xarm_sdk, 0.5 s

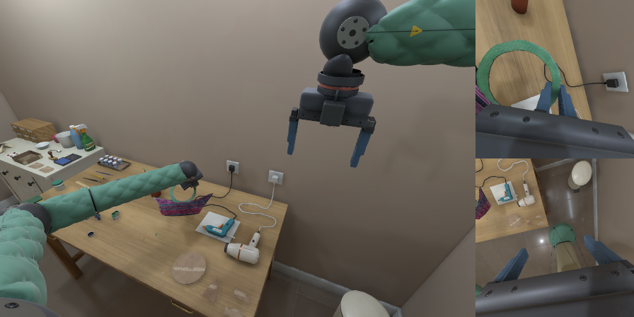R 543 26 703, 0 0 -100, 0 -100 0, 110. L 826 580 235, 50 30 -81, 82 -47 33, 15. Camera 147 41 917, 78 33 -53, 39 -92 0
right.set_servo_cartesian([543.0, 26.3, 702.6, 179.9, 0.1, 0.0])
right.set_gripper_position(850)
left.set_servo_cartesian([825.8, 580.0, 234.7, 157.8, -28.6, 71.2])
left.set_gripper_position(114)

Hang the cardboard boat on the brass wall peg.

right.set_servo_cartesian([542.7, 25.8, 702.8, 179.9, 0.1, 0.0])
left.set_servo_cartesian([862.9, 466.9, 294.1, 148.7, -33.6, 73.2])
left.set_gripper_position(0)
